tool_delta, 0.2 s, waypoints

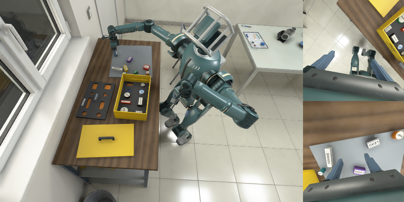R -279 994 1215, 0 100 0, -7 0 100, 65. L 194 784 517, 0 100 0, -49 0 87, 110. Base. Camera 1107, 3 82 57, 100 -4 0

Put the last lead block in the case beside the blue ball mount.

R508546509500500489500 L500500500 B500500500
